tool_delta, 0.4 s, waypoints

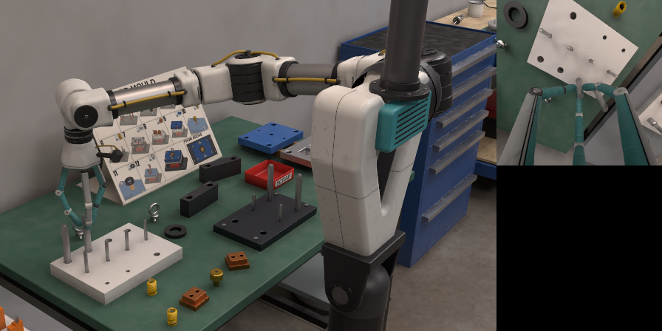R -346 779 1358, 0 100 0, -61 0 -79, 14, tips 0 -13 200, 12 7 200, -12 7 200. Base. Camera 1735, 1 42 91, 100 -3 0

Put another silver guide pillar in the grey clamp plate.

R500500500500500500486t500514495i486492494m516491494 B500500500
